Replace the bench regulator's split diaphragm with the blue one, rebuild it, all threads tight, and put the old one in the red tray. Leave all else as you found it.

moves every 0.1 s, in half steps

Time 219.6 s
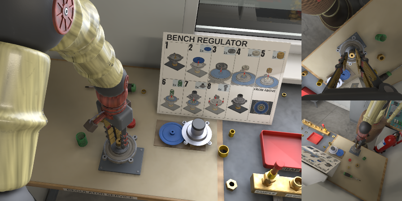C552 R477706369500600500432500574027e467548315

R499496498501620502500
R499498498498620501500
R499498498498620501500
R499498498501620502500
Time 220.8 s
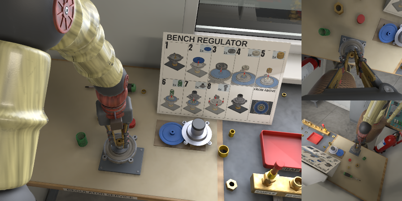C552 R477706369500600500598500518019e467548315

hold
hold
hold
R499496498500454500500
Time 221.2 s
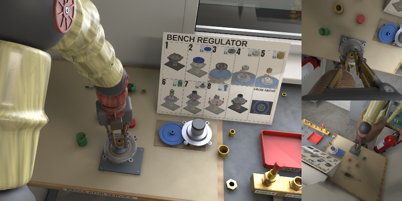C552 R477706369500600500598500521018e467548315

R499496498502406499500
R499496498502382499500
R499496498500380500500
R499496498500380500500
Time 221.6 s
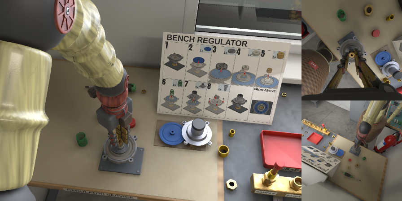C552 R477706369500600500552500585018e467548315

R499496498502380499500
R499496498502380499500
R499496498499378498500
R499496498499378498500
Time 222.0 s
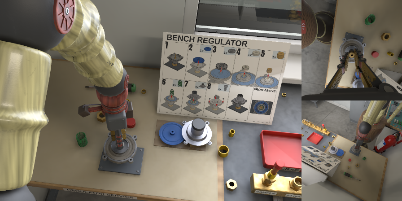C552 R477706369501600500470500595018e467548315

R499496496500380500500
R499496496500380500500
R499496496500380500500
R499496496500380500500
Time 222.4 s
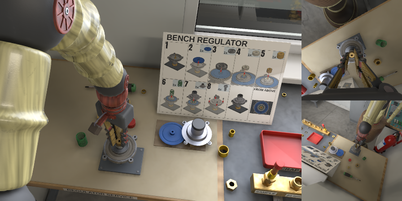C552 R477706369500600500409500541018e467548315

R499496496500380500500
R499496496499378498500
R501496496499380498500
R501496496499380498500
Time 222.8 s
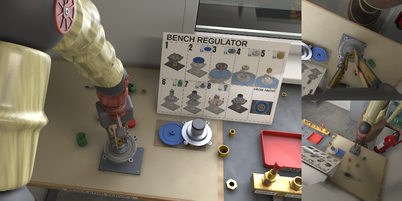C552 R477706369500600500409500459018e467548315

R501496496499380498500
R501496496499380498500
R501496496499380498500
R501496496499380498500
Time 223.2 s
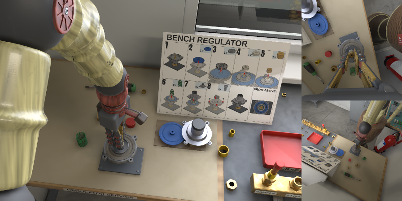C552 R477706369500600500471500404018e467548315

R501496498501378498500
R501496498502378499500
R501496498500380500500
R501496498500382500500
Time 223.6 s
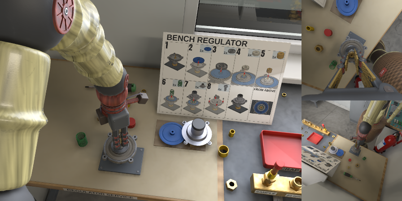C552 R477706369500600500553500415018e467548315

R501496498502388499510
R501496498502426499509
hold
hold
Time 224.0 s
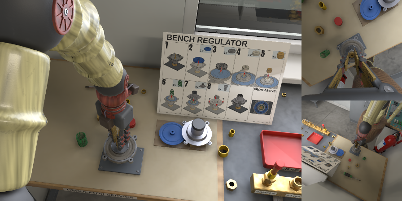C552 R477706369500600500583500445021e467548315

R501496498500500500500
hold
R499498498500508500500
R500498500500548500500
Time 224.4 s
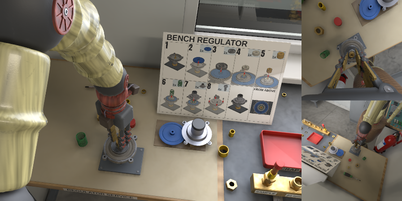C552 R477706369500600500581500441027e467548315

R502498499500590500500
R501496498500614500500
R501498498500620500500
R501498498501620502500
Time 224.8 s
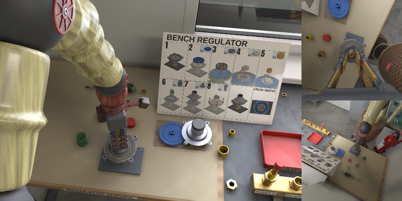C552 R477706369500600500514500401027e466548315

R501498498501620502500
R501496498500620500500
R501496498500620500500
R501496498501620502500
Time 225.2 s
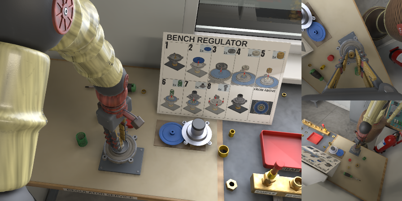C552 R477706369500600500435500424027e467548315

R501498498501620502500
R502498499500620500500
R501498498500620500500
R499496498501620502500
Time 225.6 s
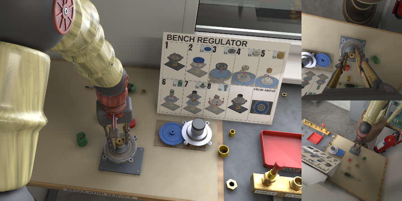C552 R477706369500600500400500498027e467548315

R499496496501620502500
R501496498501620502500
R501498498501620502500
R501498498501620502500
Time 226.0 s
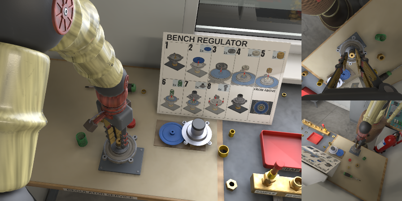C552 R477706369500600501433500574027e467547314

R499498498499618502500
R499496498498618501500
R499496498500620500500
R499498498500620500500
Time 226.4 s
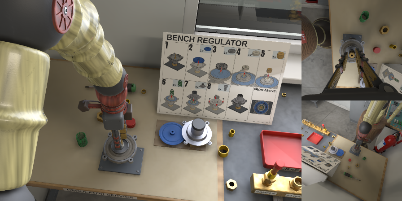C552 R477706369500600500511500599027e466547315

R499498498501620502500
R501498498501620502500
R501496498500620500483
R501496498500620500500
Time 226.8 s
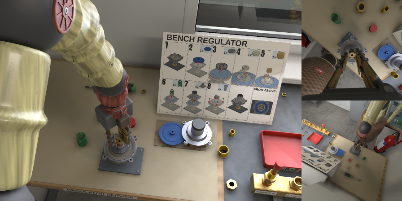C552 R477706369500600500582500558027e467547315

R500496500500612500500
R499498498500572500500
R499498498500528500500
hold
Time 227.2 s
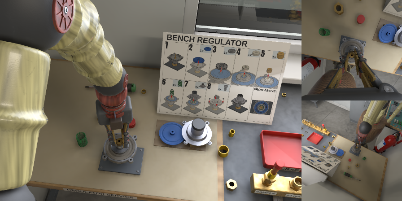C552 R477706369500600500598500518019e466547315

hold
hold
hold
R501498498500454500500
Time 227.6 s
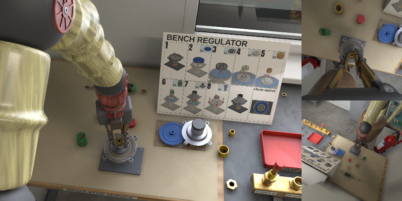C552 R477706369500600500598500521018e466547315

R501498498500406500500
R501498498500382500500
R501498498500380500500
R499498498500380500500
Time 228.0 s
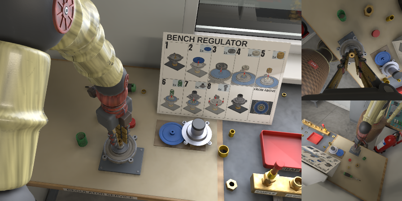C552 R477706369500600500552500586018e467547315

R499498498502380499500
R499498498502380499500
R499498498500380500500
R499498498499380498500
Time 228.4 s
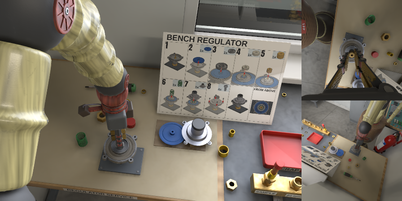C552 R477706369500600500470500595018e467548315

R501498498502380499500
R501498498500380500500
R501498498500380500500
R499498498499380498500
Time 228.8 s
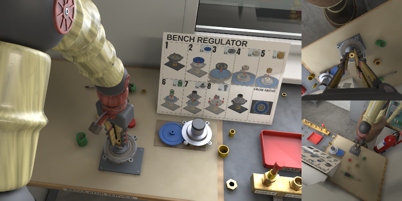C552 R477706369500600500409500541018e467548315

R499498498501380498500
R499498498501380498500
R501498498500380500500
R501498498499380498500
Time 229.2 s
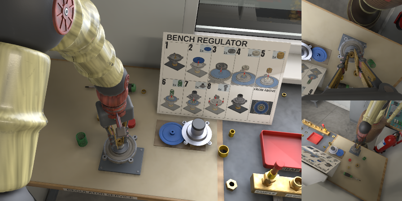C552 R477706369500600500409500458018e467548314

R499498498499380498500
R499498498499380498500
R499498498500380500500
R501498498500380500500
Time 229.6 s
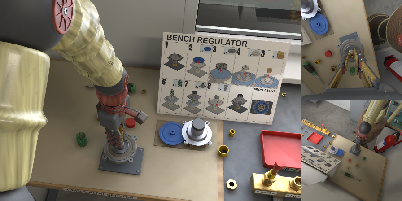C552 R477706369500600500471500404018e467548315

R501496498502380499500
R499496498502380499500
R499494498500382500500
R499494498499382498500
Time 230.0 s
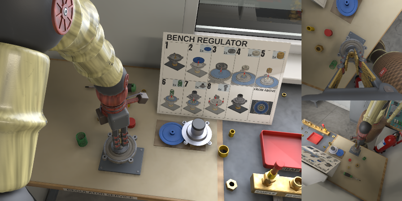C552 R477705369500600500553500415018e466547314

R501494498500388500500
R501496498502426499500
hold
R499496498500494500500
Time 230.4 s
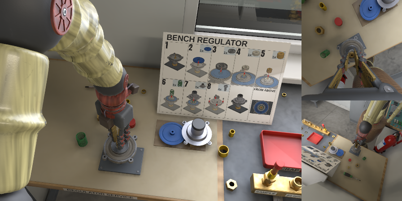C552 R477705369500600500583500445018e466547314

hold
R502496499500500500500
R501498498
hold
R499488498500502500500
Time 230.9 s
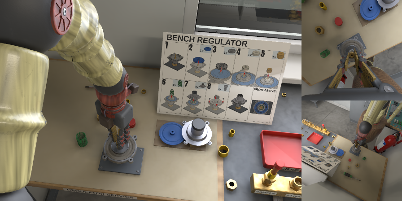C552 R477705369500600500584500445018e466547314

R498474499500506500500
R493468498500516500500
R487478498500534500500
R477494501500556500500
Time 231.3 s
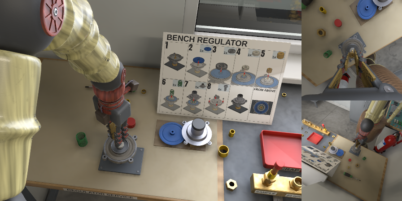C552 R475701369500600500576500435018e465545311

R467506501499576502500
R459514502501590502500
R457518502501600502500
R454518501501604502500
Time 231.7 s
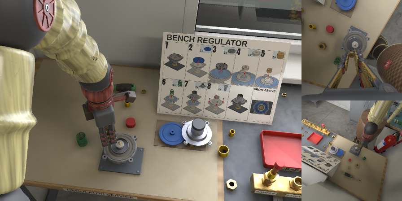C552 R468704370501600500526500403018e462546313

R454518501501606502500
R455516503501606502500
R457518502501606502500
R457518502501606502500
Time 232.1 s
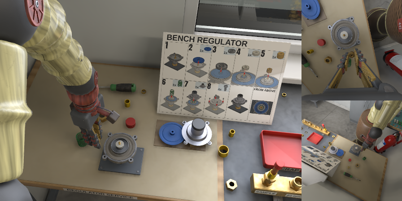C552 R458708371501600500453500412018e458549317

R456518500501606502500
R454518501501606502500
R456518500501604502500
R461526501501594502500
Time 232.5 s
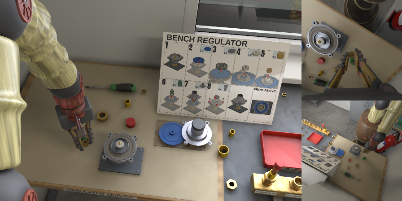C552 R449712371501600500406501467018e453551321

R469538501501578502500
R479552500501556502500
R489560499501534502500
R496560499501516502500
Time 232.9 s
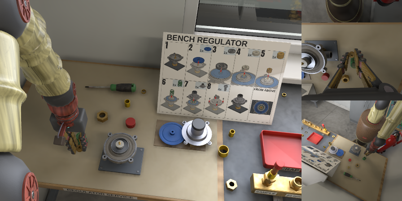C552 R444723372501600500400501509018e449558328

R499552498
R501540498
R501526498
R501514498
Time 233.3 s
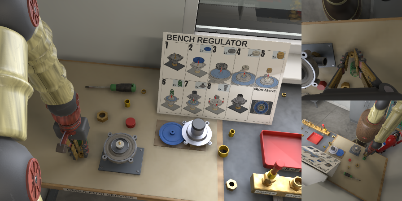C552 R443732372500600499401500511018e448565335

hold
hold
R501500498500500500512
R501498498
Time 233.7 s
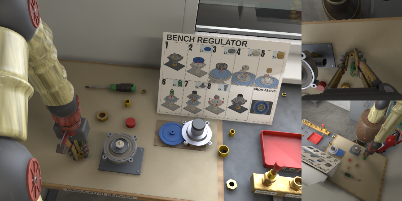C552 R443732372500600500401500511018e448565335

hold
hold
hold
hold
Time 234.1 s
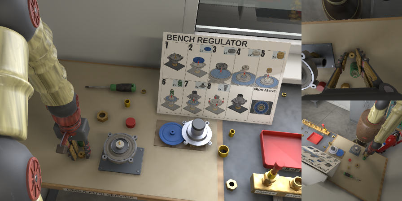C552 R443733372500600500401500511030e448565335

hold
hold
R502478499
R502456499
R502434499
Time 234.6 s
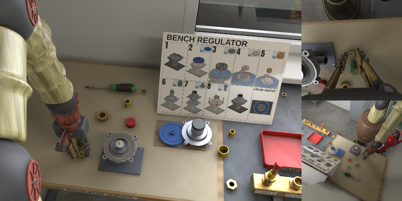C552 R443729372500600500401500511030e449563332

R503424495
R505424496
R512430497500500500506
R530446497
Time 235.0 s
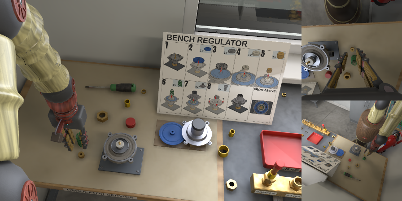C552 R444714372500600501401500511030e451553322

R551458495
R573464493
R587466491
R591466490
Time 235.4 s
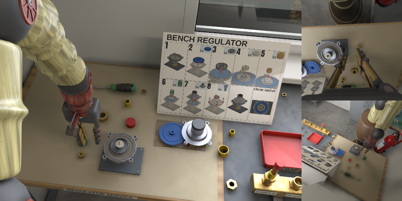C552 R457707371500600500401499511030e458548316

R585468490
R573470493
R562478492
R548488494
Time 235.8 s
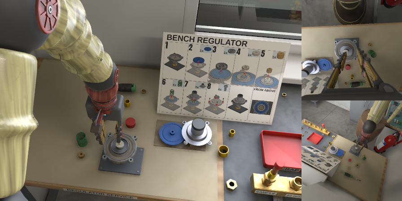C552 R472701369499600500401499511036e464545311

R534498496
R518506497
R508508498
R501506498
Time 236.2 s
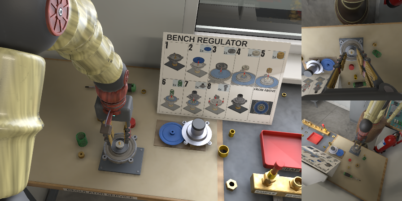C552 R477702369500600500401500511036e466546312

hold
R501498498
hold
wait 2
R502508499
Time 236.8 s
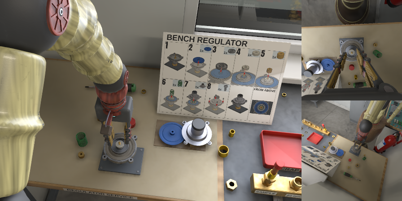C552 R477703369500600500401500511036e466546312

R502518499
R501524498
R501522498
R501516498
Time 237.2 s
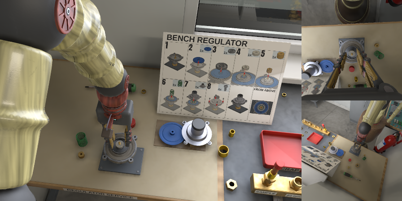C552 R477707369500600500401500511036e467549316

R501510498
hold
hold
R501496498500500500482
R501498498
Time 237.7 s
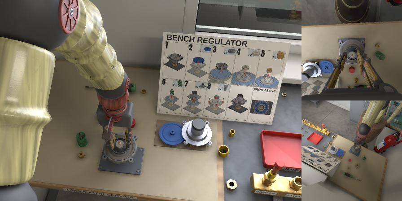C552 R477709369500600500401500511036e467549317

hold
hold
hold
hold
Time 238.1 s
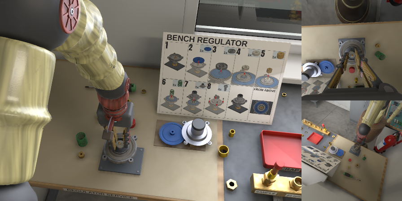C552 R477709369500600500401500511023e467550317

hold
R499498498500500500494
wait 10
R501478498
R499458498
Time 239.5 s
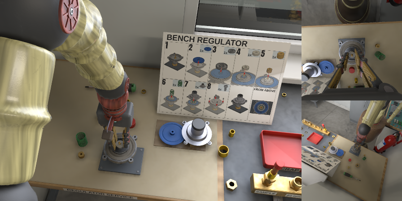C552 R477708369500600500401500511023e467549316

R495446497
R488454495
R472476491
R457502488
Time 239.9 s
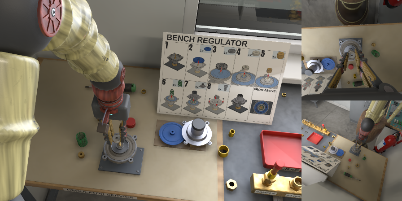C552 R475700368500600500401500511023e465544310

R436524481
R420536476
R406542472
R402546471
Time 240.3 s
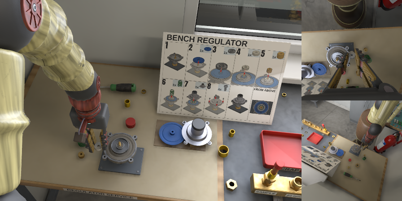C552 R459707364501600500401501511023e458547312

R410556472
R427564478
R452570485
R474572491
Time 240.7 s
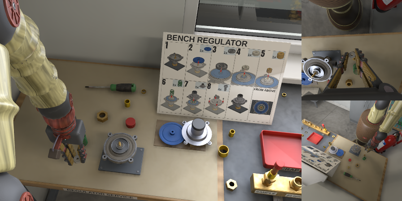C552 R444720360501600499401501511023e449554321

R490566495
R499556496
R502538499502500501500
R503524497
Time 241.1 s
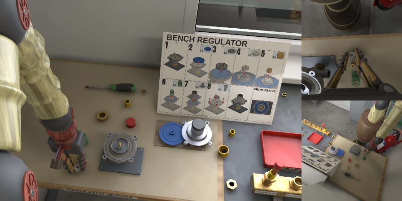C552 R442732359500600499401500511023e447563330

R502508499
R501502498
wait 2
R501500498500500500513
R501498498
